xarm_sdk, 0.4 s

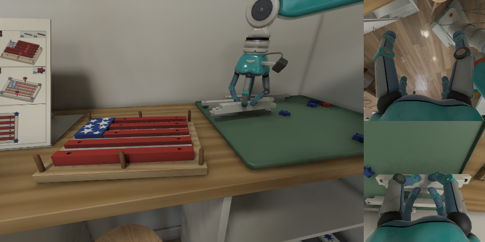R 391 -478 64, 1 0 -100, 92 40 1, 25, tips 0 -18 122, 19 0 123, 0 20 122, -20 0 122. L 332 248 203, 0 0 -100, 0 -100 0, 126, tips 0 73 123, 73 0 123, 0 -73 123, -73 0 123. Base. Head -38 24. Camera 149 -57 202, 72 -56 -41, -62 -79 0
right.set_servo_cartesian([391.2, -478.0, 63.6, 179.3, 0.2, 113.4])
right.set_gripper_position(169)
right.move_thumb(0.0, -18.2, 121.9)
right.move_index(18.7, 0.0, 122.7)
right.move_middle(0.0, 20.2, 122.5)
right.move_ring(-20.4, 0.0, 122.0)
left.set_servo_cartesian([332.0, 248.4, 202.8, -180.0, 0.1, 0.0])
left.set_gripper_position(850)
left.move_thumb(0.0, 72.7, 123.1)
left.move_index(72.8, 0.0, 123.1)
left.move_middle(0.0, -72.8, 123.1)
left.move_ring(-72.8, 0.0, 123.1)
base.move(0.0, 0.0, 0.0)
head.move(-38.0, 24.1)

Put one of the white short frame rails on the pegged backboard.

right.set_servo_cartesian([389.7, -407.4, 75.2, 179.5, 0.3, 140.9])
right.set_gripper_position(67)
right.move_thumb(0.0, -0.5, 112.2)
right.move_index(-9.3, 0.0, 105.2)
right.move_middle(0.0, -7.4, 105.9)
right.move_ring(5.6, 0.0, 107.0)
left.set_servo_cartesian([332.5, 248.5, 202.6, -180.0, 0.1, 0.0])
base.move(0.0, -0.1, 0.0)
